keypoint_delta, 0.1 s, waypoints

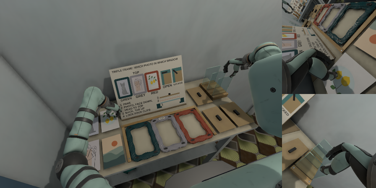R 462 474 597, -1 100 5, -27 -5 96, 30, tips 13 18 105, 18 60 106, 4 61 105. L -200 601 431, -26 96 3, -93 -24 -29, 29, tips 13 -19 105, 18 -60 106, 4 -60 105. Base. Camera 659, -5 71 70, 100 7 0

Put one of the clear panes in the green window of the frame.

R500500500498500507501500495t500503500i500497500m500497500 L499499500508503503494499499t500496499i500505499m500503499 B500501500
